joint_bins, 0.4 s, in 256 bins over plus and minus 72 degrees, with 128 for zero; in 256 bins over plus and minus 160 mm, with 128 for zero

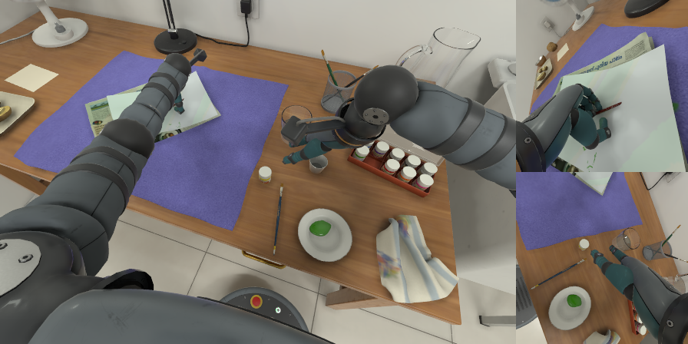R joints 81 27 -78 111 73 -90 46, 380 -18 884, -28 -23 -93, 76 54 -36, 48, tips 69 88 87, 35 146 93, 6 155 100, -23 148 93, -49 124 82. L joints 58 28 -29 32 4 -74 74, 561 459 748, -1 0 -100, -21 -98 1, 6, tips 18 -32 106, 18 -62 107, 7 -43 74, -10 -41 63, -22 -39 57. Torso joints 653. Camera 120 23 1280, 50 17 -85, 32 -95 0

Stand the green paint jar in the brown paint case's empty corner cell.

128 128 128 128 128 128 128 127 128 128 128 128 128 128 128 128 128 128 128 128 128 128 128 128 128 128 129 128 127 127 22 128 128 127 128 129 128 128 128 128 128 128 130 128 128 129 128
